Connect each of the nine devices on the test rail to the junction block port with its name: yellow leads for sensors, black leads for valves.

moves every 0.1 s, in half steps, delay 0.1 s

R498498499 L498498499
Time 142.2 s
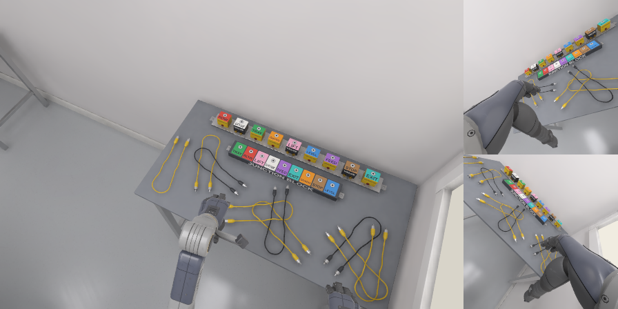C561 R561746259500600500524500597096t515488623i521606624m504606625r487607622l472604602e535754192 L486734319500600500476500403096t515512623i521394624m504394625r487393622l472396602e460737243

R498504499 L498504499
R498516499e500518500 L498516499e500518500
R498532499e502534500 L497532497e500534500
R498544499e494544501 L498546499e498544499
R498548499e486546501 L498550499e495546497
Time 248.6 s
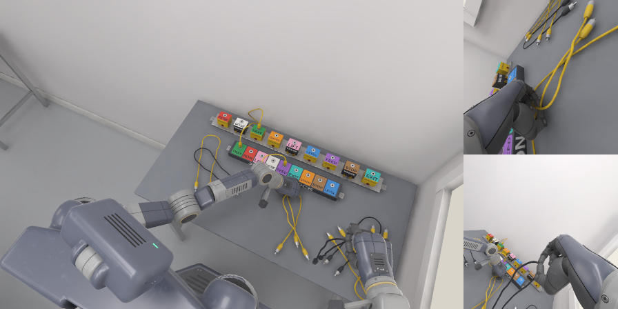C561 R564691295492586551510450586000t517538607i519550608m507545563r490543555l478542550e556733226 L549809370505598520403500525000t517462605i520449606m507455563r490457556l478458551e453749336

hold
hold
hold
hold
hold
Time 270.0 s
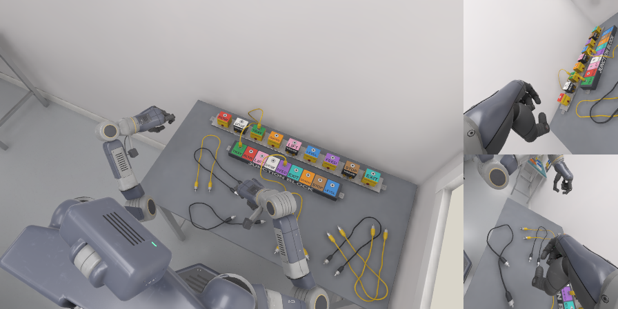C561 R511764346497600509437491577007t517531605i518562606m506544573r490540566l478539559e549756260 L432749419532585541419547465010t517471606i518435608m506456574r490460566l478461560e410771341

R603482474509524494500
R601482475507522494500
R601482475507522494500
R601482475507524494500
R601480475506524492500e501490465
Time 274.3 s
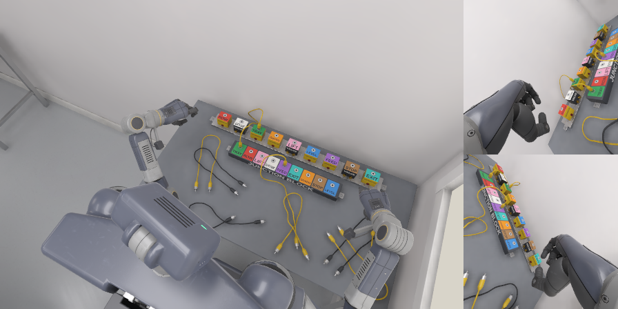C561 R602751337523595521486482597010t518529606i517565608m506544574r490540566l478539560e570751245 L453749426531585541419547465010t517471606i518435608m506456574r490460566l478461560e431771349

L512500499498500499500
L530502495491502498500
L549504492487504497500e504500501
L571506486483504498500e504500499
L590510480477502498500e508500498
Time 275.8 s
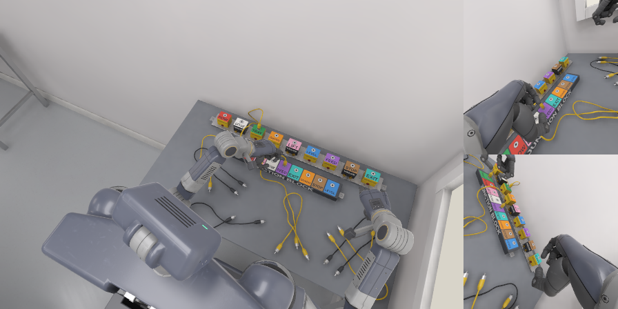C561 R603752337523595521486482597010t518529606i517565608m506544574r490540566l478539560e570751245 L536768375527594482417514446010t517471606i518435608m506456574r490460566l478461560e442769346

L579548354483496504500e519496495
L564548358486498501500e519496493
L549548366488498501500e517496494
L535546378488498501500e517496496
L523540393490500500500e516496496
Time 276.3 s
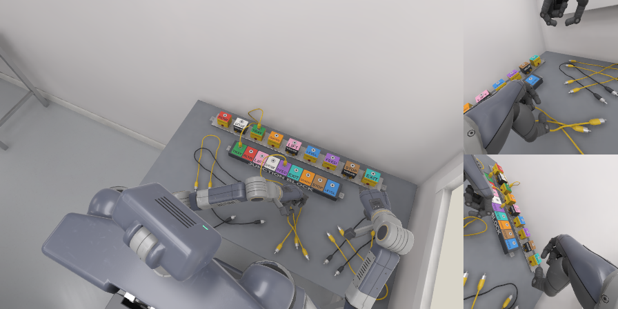C561 R603752337523595521486482597010t518529606i517565608m506544574r490540566l478539560e570751245 L553782337524592470418503443010t517471606i518435608m506456574r490460566l478461560e447768345

L514534408492500500500e513496495
L506528426e511496495
L503520446496500501500e510498498
L500512467e508498498
L499504486e502498500
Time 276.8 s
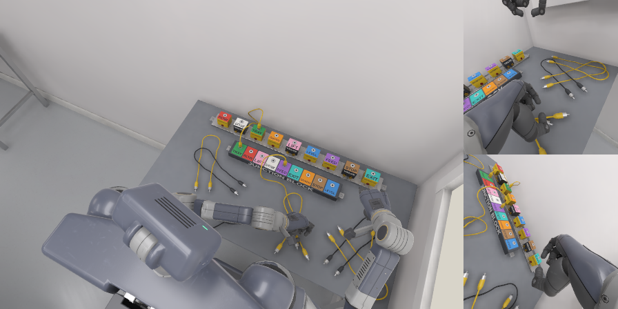C561 R603752337523595521486482597010t518529606i517565608m506544574r490540566l478539560e570751245 L556789318524591466418500443010t517471606i518435608m506456574r490460566l478461560e449768344

Le500500502
hold
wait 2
L498498499
hold
L496498499
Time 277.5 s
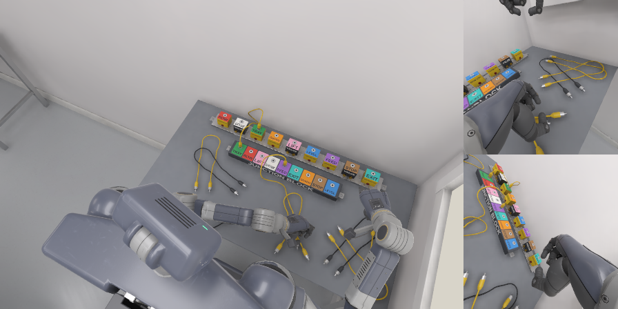C561 R603752337523595521486482597010t518529606i517565608m506544574r490540566l478539560e570751245 L555789318524591465417500443010t517471606i518435608m506456574r490460566l478461560e450768344

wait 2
L498502499
L502514493500506498500
L509530485500512498500
L516548475500520500500
L521564468500524500500
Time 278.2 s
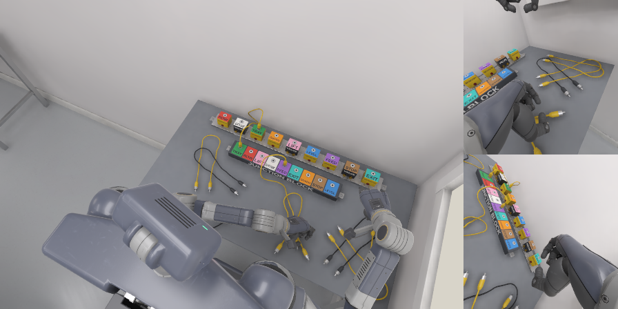C561 R603752337523595521486482597010t518529606i517565608m506544574r490540566l478539560e570751245 L557794316522591464414500449010t517471606i518435608m506456574r490460566l478461560e450768343

L518564475500520498500
L510554483500514498500
L502538491
L497524497
L498512499
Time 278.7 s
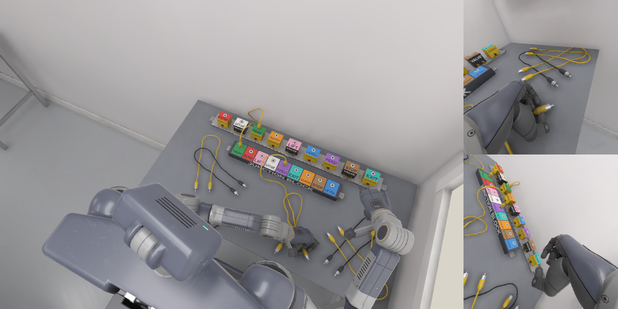C561 R603752337523595521486482597010t518529606i517565608m506544574r490540566l478539560e570751245 L561809311517591461408500461010t517471606i518435608m506456574r490460566l478461560e451768341

hold
Li500499500
hold
Lt500501501
Lt500497501i500503500
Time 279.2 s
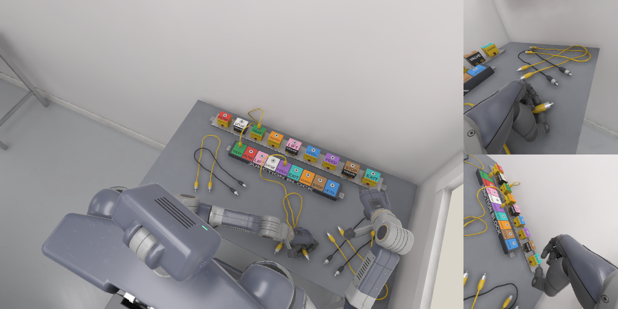C561 R603752337523595521486482597010t518529606i517565608m506544574r490540566l478539560e570751245 L561809311517590461408501461010t517471606i518435608m506456574r490460566l478461560e451768341

Lt500495500i500505500
hold
Li501505500
Lt500502500i501505500
Lt500501500i500502499
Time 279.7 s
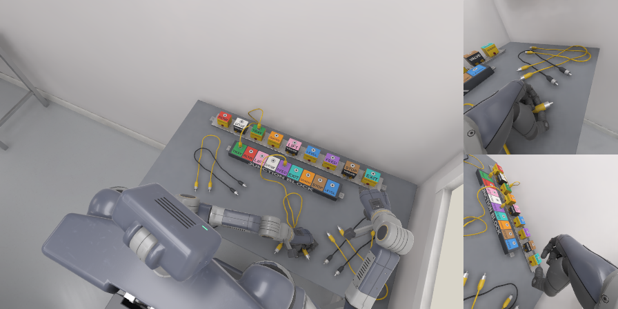C561 R603752337523595521486482597010t518529606i517565608m506544574r490540566l478539560e570751245 L561809311517590461408501461004t518468606i518441608m506457574r490460566l478461560e451768341

Lt500493497i501507496m500500498r500500498l501500498
Lt501487494i502511493m500500497r500500497
Lt501486494i502513493m500500497r500500497l501500497
Lt501488495i502511494m500500497r500500497
Lt500493498i500508497m500500497r500500497l501500497
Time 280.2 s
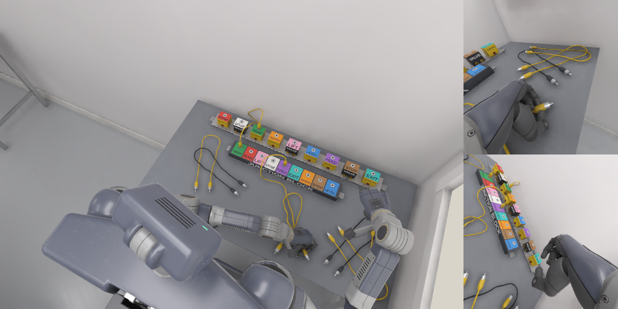C561 R603752337523595521486482597010t518529606i517565608m506544574r490540566l478539560e570751245 L561810311517591461408500461002t518466605i521442607m506456571r490460563l479461557e451768341

Lt501492497i500508496m500500497r500500497
Lt501490495i502510495m500500497r500500497l500500498
Lt501488494i502512494m500500497r500500497l500500498
L498500499t501487494i502513493m500500497l500499498
Lt502486493m500500497r500499498
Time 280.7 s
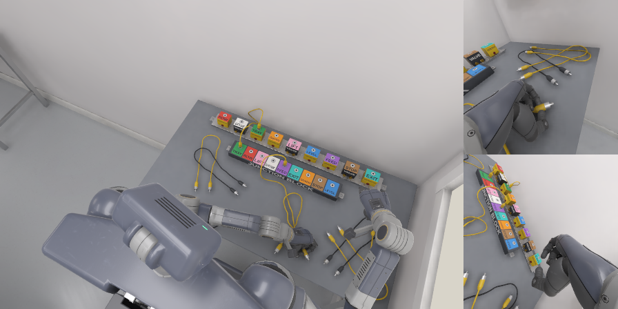C561 R603752337523595521486482597010t518529606i517565608m506544574r490540566l478539560e570751245 L561810311517591461408501461002t518466606i518442607m506456565r491460558l479461553e451768341

Lm500499498l500499499
Ll500499499
Lm500499499r499499499
Lt501485492i503515491l500499499
L496496501t502480488i504519487r499498499
L496490501t502479488i504520487
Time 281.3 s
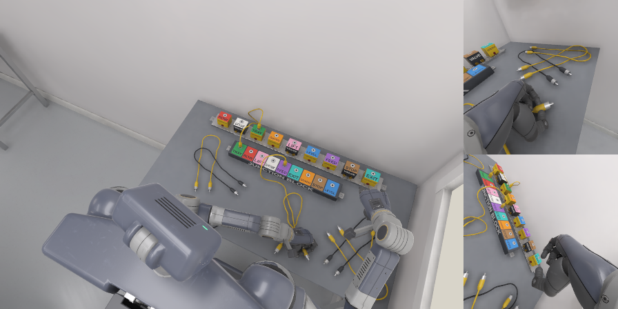C561 R603752337523595521486482597010t518529606i517565608m506544574r490540566l478539560e570751245 L561810311517591461408500461002t517465605i519442607m506455563r490458556l478459551e451768341

L497472503t502482490i503517489
L496452507500502500500t502487494i502513493m500499499r500499499l500499499e506488517
L497442511505502503500t502490496i502510495e514480523
L498438517512504505500t502489495i501511494
L500436525520508507500t502490495
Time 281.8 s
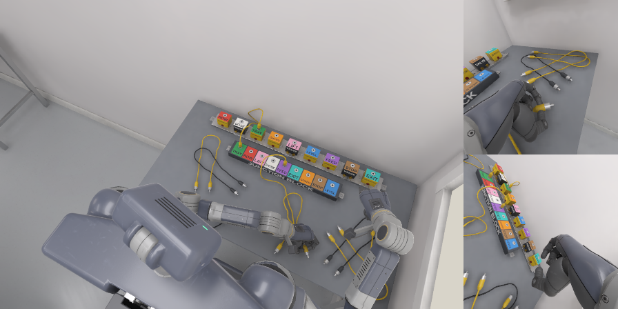C561 R603752337523595521486482597010t518529606i517565608m506544574r490540566l478539560e570751245 L560799313515592463407500462003t517466606i521442608m506454562r490457555l478457550e454765346

L503436530529510509500t502487494i500513493m500501500
L505438530533510510500
L504438532533512510500t502490495i500511494
L505440536533512510500
L506446540535510508500i498510494l500501501
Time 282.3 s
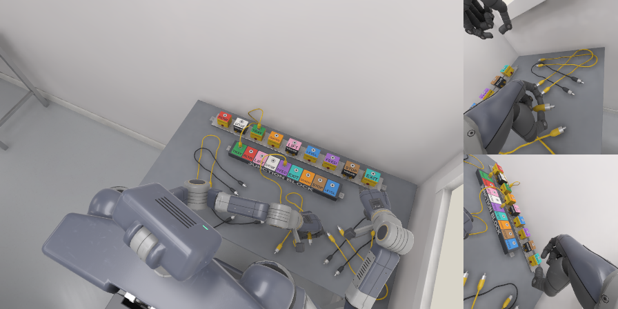C561 R603752337523595521486482597010t518529606i517565608m506544574r490540566l478539560e570751245 L561782323504599490404501472002t516466606i522443608m506455562r490457555l478457550e465752351

L505458552537510507500e526450522
L507472568535512508500
L509482578535512508500
L510488580536510505500t501488494i503512493m500500501
L508488582536510503500t501486493i503514492
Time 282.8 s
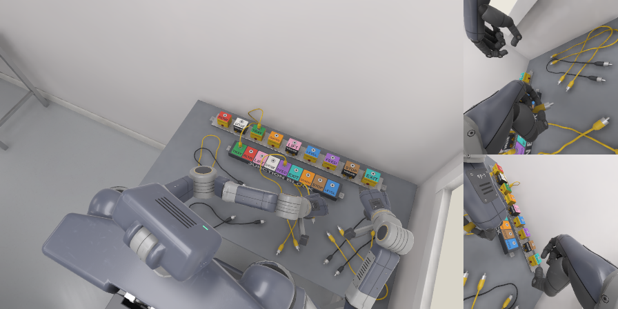C561 R603752337523595521486482597010t518529606i517565608m506544574r490540566l478539560e570751245 L564774342498597524402502483002t517466606i519442608m506455562r490457555l478458551e469742357

L508488582536510503500t501484491i500516490
L508490582535510501500t503482490i498516489
L508490582535510501500t504481489i502519487e493480520
L507490585537510501500t505479487i503521485e491480521
L508490582537510499500t505481489i503519487e488484519
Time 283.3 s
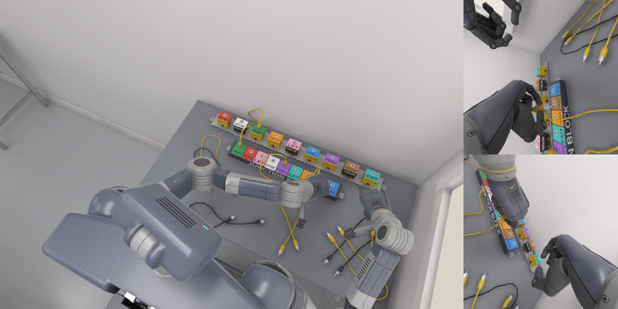C561 R603752337523595521486482597010t518529606i517565608m506544574r490540566l478539560e570751245 L568770369500581559400504494001t514465606i519443608m506455563r490457555l478458551e468736362

L508492581535510500500t506479487i504520486
L507496579537510499500t505479487
L503516563536510497500
L500540541534510496500
L500554525534510496500
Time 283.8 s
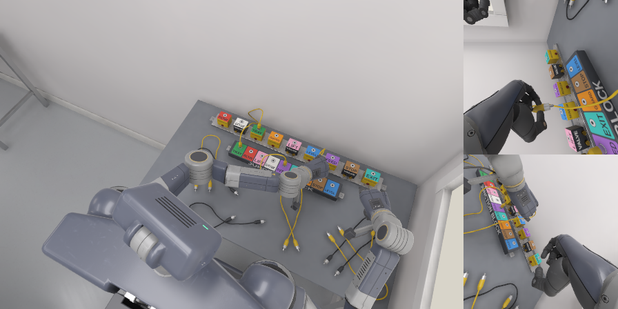C561 R603752337523595521486482597010t518529606i517565608m506544574r490540566l478539560e570751245 L570772388506559580400505504001t515465606i518443608m506455563r490457555l478458551e464737365

L499560511530508497500t504482490i504518488m500500499l501500500
L497546503520506497500t503487493i503514492l501499499
L496522501512504497500t503490495i502511494
L498506499
hold
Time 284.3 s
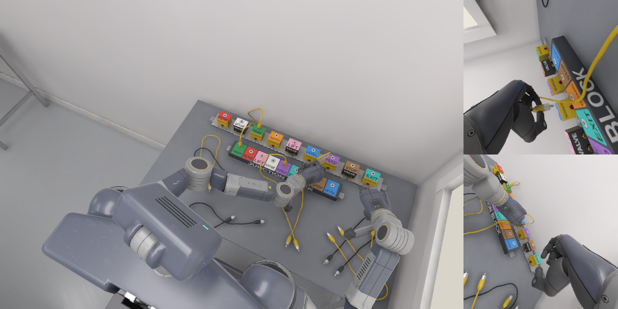C561 R603752337523595521486482597010t518529606i517565608m506544574r490540566l478539560e570751245 L571782391513542590401506511002t515466606i518442608m506455562r490457555l478458550e463743362

Lt502490495l500501501
hold
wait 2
L496498501t501491496i502510494m500500501
hold
Lt501492496
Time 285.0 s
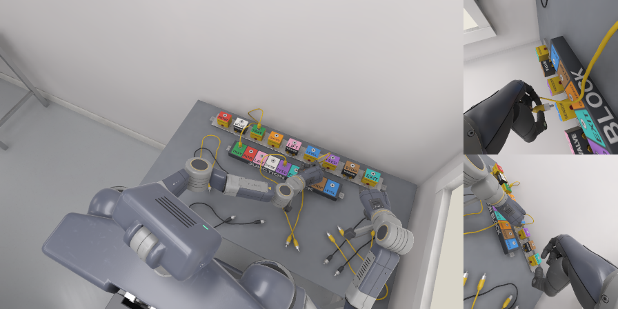C561 R603752337523595521486482597010t518529606i517565608m506544574r490540566l478539560e570751245 L571782391513542590401506511002t515466606i518442608m506455562r490457555l478458551e463743362

Li502510495
Li502509495
hold
hold
L498498499
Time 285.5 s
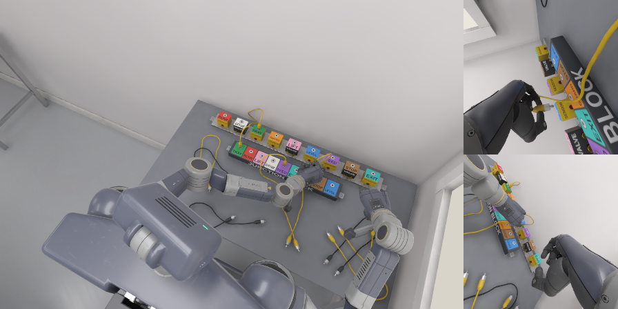C561 R603752337523595521486482597010t518529606i517565608m506544574r490540566l478539560e570751245 L571782391513542590401506511002t515466606i519442608m506455563r490457555l478458551e463743362

hold
L498504499500500498500
L498514499500500492500
L500526498500500485500t501493497
L500538498500500484500
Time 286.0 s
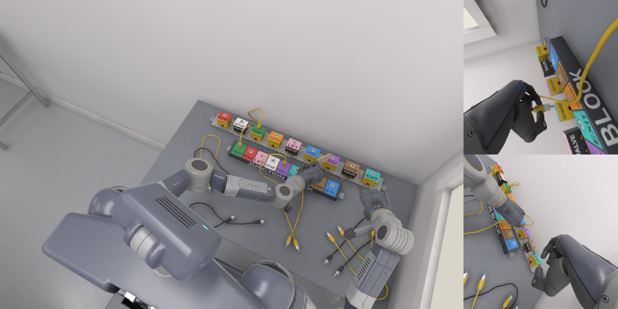C561 R603752337523595521486482597010t518529606i517565608m506544574r490540566l478539560e570751245 L571786391515541590401512511002t514466606i519442608m506455563r490457555l478458551e463745361

L498540499499500486500
L498532499
L498522499
L496512499
L496508499
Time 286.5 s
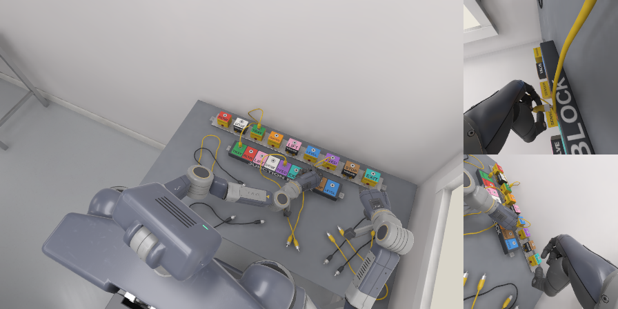C561 R603752337523595521486482597010t518529606i517565608m506544574r490540566l478539560e570751245 L572793391517541590402518511002t514466606i519442608m506455563r490457555l478458551e464748357

Lt502491496i501510494
Lt503489495i502512493
Lt503488494i503513492
Lt503486493i503515491
Lt503485492i502516490
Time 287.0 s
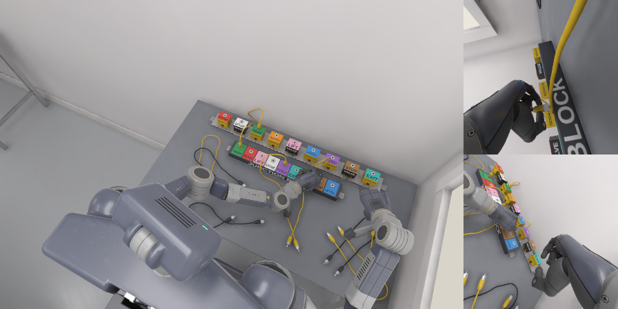C561 R603752337523595521486482597010t518529606i517565608m506544574r490540566l478539560e570751245 L572794391518541590402518511002t513466606i518443608m506455563r490457555l478458551e464748357

Lt504484492i504517490
L494504500t505479487i504521485r500500501
L492510500t507476484i504523483
L490514500
L489520499500500500500e505500497
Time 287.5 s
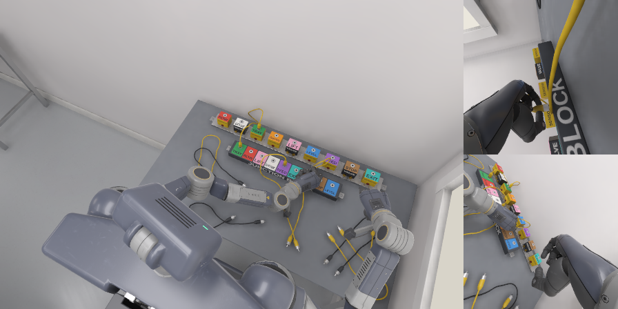C561 R603752337523595521486482597010t518529606i517565608m506544574r490540566l478539560e570751245 L572795391518540590402518511001t513464605i519442608m506455563r490457556l478458551e464749357

L489526499r500500499
L489528499i505524483
L488530501
hold
L488528503
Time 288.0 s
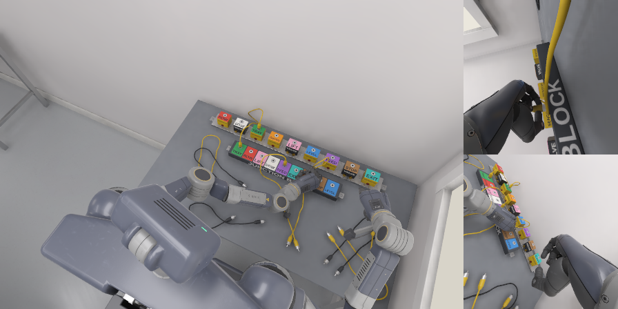C561 R603752337523595521486482597010t518529606i517565608m506544574r490540566l478539560e570751245 L572796391519540590403519512000t510463604i519442608m506455563r490457556l478458551e465748356

hold
hold
L486520503
L486514503t510481489i505521486
L486508503t509485492i503518489m500500499
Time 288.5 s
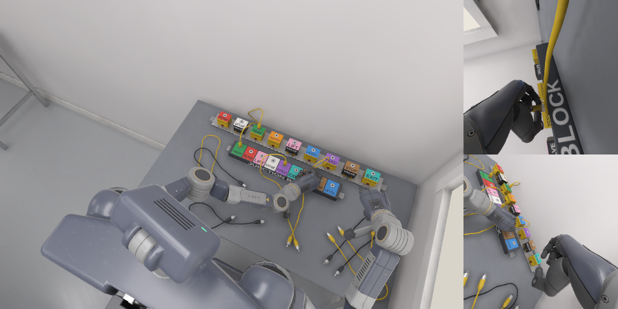C561 R603752337523595521486482597010t518529606i517565608m506544574r490540566l478539560e570751245 L572796391519540590403519512000t510463604i519442608m506455563r490457556l478458551e464748357

L486504503t508488495i503515492
Lt507490496i502513494
L488506503t506491496
Lt506492497i502511495
Lt505492497m500500501
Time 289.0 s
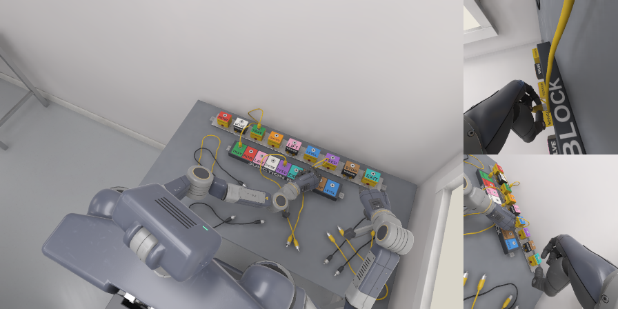C561 R603752337523595521486482597010t518529606i517565608m506544574r490540566l478539560e570751245 L571795391518540590402519511001t514464605i518441609m506455562r490457556l478458551e463748357

Lt504493497i502510495
Lt505490496i503512493r500500501
L492512502t505483491i504519488m500500502l501500501
L492516502t507476485i505525481m500500501
L490524500l501500500
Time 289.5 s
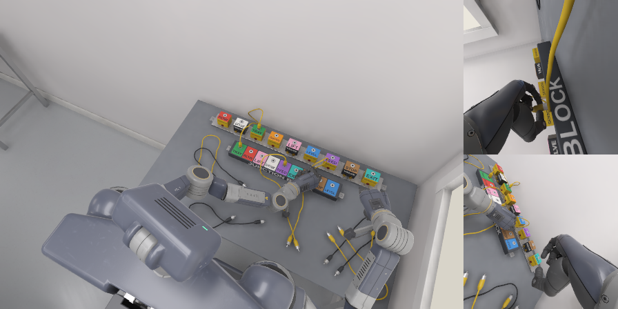C561 R603752337523595521486482597010t518529606i517565608m506544574r490540566l478539560e570751245 L571795391518540590402519511001t514464605i520441609m506455564r490457557l478459552e463748357

L490528500m500500499r500500499
L490530500l500500499
L490532502
L488532503
hold
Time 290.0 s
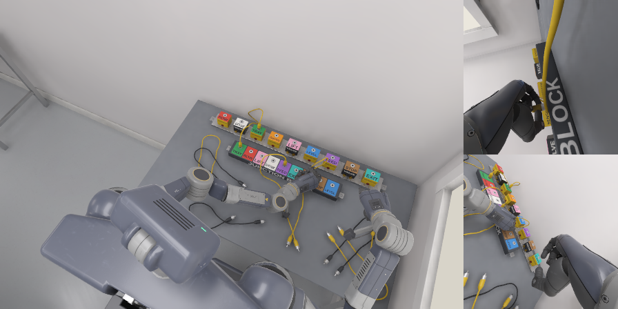C561 R602751336523595521486482597010t518529606i517565608m506544574r490540566l478539560e570751245 L571796391518540590403520511000t511463604i518441608m506455563r490457556l478459551e464749356

hold
L488532501
hold
L490532502
L492532502
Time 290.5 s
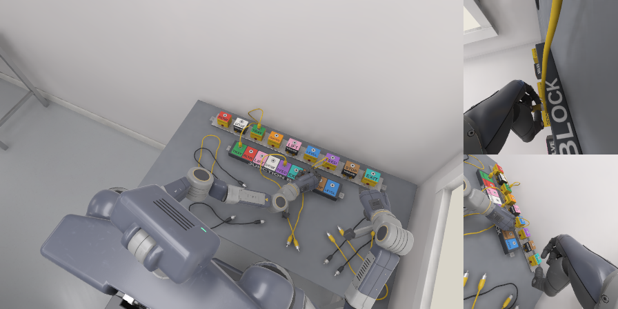C561 R602752337523595521486482597010t518529606i517565608m506544574r490540566l478539560e570751245 L571796391519540590403520511000t511462604i518441608m506455563r490457556l478459551e464749356

L489530505
L485530508
L484530508
L481530507
L480530503
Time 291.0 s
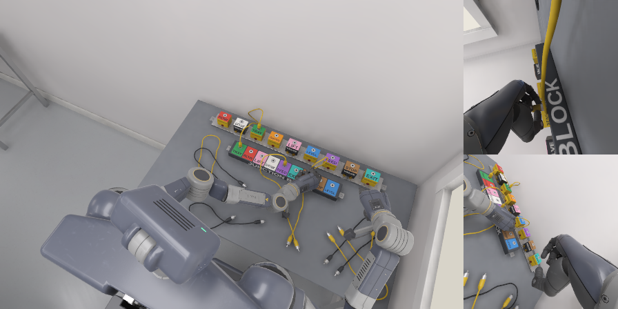C561 R603752336523595521486482597010t518529606i517565608m506544574r490540566l478539560e570751245 L571796391519540590403520512000t510462603i518441608m506455563r490457556l478459551e463749357

L484530500
L487530499
L489530499
L488530501
L486530503
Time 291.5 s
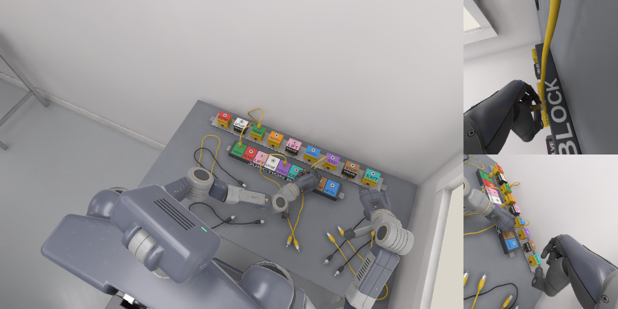C561 R602751337523595521486482597010t518529606i517565608m506544574r490540566l478539560e570751246 L571796391518540590403520511000t510462604i518440608m506455563r490457556l478459551e464749356

hold
hold
hold
L490522502
L492516502
L494510500
